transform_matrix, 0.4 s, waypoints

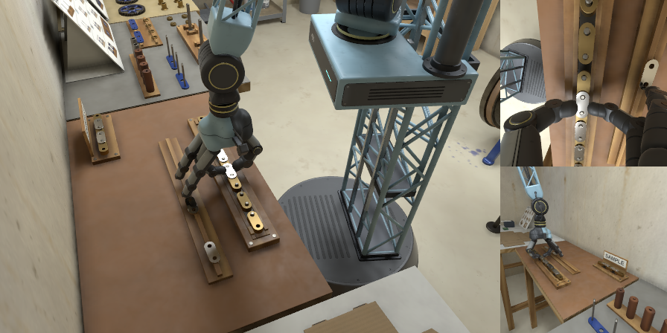R 416 268 39, -1 -2 -100, 95 32 -2, 14, tips 0 -22 158, 30 111 168, 0 16 160, -30 111 168. Camera 404 949 672, -4 -74 -67, -100 6 -1
matrix: -0.318 0.948 -0.012 0.416 0.948 0.318 -0.025 0.268 -0.020 -0.019 -1.000 0.039; gripper: 0.014; thumb: 0.000 -0.022 0.158; index: 0.030 0.111 0.168; middle: 0.000 0.016 0.160; ring: -0.030 0.111 0.168

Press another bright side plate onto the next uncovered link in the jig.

matrix: -0.319 0.948 -0.012 0.416 0.948 0.318 -0.024 0.269 -0.019 -0.019 -1.000 0.023; gripper: 0.000; thumb: 0.000 -0.020 0.157; middle: 0.000 0.014 0.159
